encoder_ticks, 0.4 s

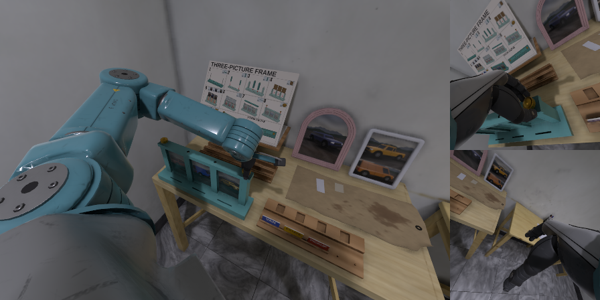R joints 65 90 -49 139 69 -73 53, 396 -334 283, 0 0 -100, 100 0 0, 96, tips 15 -12 123, 21 106 124, 4 106 125. L joints 104 68 -110 133 47 -91 111, 426 334 192, 1 0 -100, -74 -67 0, 30, tips 15 -24 125, 21 -69 126, 4 -70 125. Torso joints 319. Base. Head 51 39. Camera 119 66 606, 49 60 -63, 77 -64 0
2792,3068,1493,3632,2829,1218,2647,96,15,-12,123,21,106,124,4,106,125,3226,2826,799,3567,2584,1014,3308,30,15,-24,125,21,-69,126,4,-70,125,319,0,0,2048,2623,2496

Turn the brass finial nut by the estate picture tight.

2792,3069,1493,3632,2829,1218,2647,96,15,-12,123,21,106,124,4,106,125,3225,2826,798,3566,2583,1015,3308,8,15,-28,125,21,-65,126,4,-60,125,319,0,0,2048,2623,2496
